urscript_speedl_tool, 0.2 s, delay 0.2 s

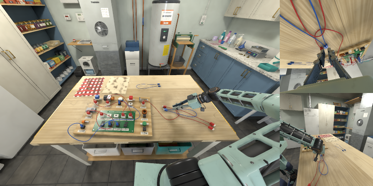R 287 598 480, -64 74 23, -34 0 -94, 14. Base. Camera 674, 0 68 74, 100 0 0

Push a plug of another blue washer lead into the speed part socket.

speedl(in_tool([0.078, 0.007, 0.060, 0.00, 0.00, 0.00]), a=5)
rq_move(229)
set_base([0.000, 0.000, 0.00])
